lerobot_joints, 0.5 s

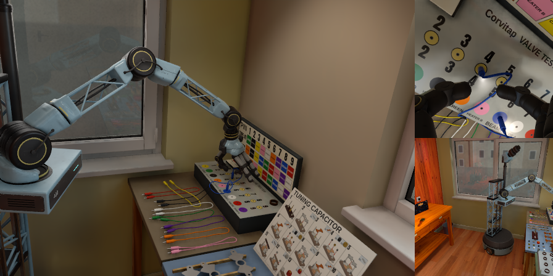R joints -46 57 -28 73 30 50 50, 806 430 885, 12 5 -99, 79 -61 6, 37, tips 0 -31 158, 30 121 161, 0 29 160, -30 121 160. Torso joints 500. Base. Camera 609 -1118 1631, 4 93 -35, 100 -2 8
{"j1.pos": -45.9, "j2.pos": 57.2, "j3.pos": -28.2, "j4.pos": 72.5, "j5.pos": 29.8, "j6.pos": 49.7, "j7.pos": 50.1, "grip.pos": 24, "thumb_x.pos": 0.0, "thumb_y.pos": -31.3, "thumb_z.pos": 158.2, "index_x.pos": 30.3, "index_y.pos": 120.7, "index_z.pos": 160.6, "middle_x.pos": 0.0, "middle_y.pos": 29.2, "middle_z.pos": 160.1, "ring_x.pos": -30.3, "ring_y.pos": 120.6, "ring_z.pos": 159.9, "t1.pos": 500.5, "forward.pos": 0.0, "left.pos": 0.0, "turn_left.pos": 0.0}

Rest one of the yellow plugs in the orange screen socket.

{"j1.pos": -46.7, "j2.pos": 49.8, "j3.pos": -29.0, "j4.pos": 80.5, "j5.pos": 28.2, "j6.pos": 49.4, "j7.pos": 48.2, "grip.pos": 23, "thumb_x.pos": 0.0, "thumb_y.pos": -29.8, "thumb_z.pos": 158.2, "index_x.pos": 30.3, "index_y.pos": 125.0, "index_z.pos": 157.2, "middle_x.pos": 0.0, "middle_y.pos": 28.2, "middle_z.pos": 160.1, "ring_x.pos": -30.3, "ring_y.pos": 124.6, "ring_z.pos": 156.9, "t1.pos": 500.5, "forward.pos": 0.0, "left.pos": 0.0, "turn_left.pos": 0.0}
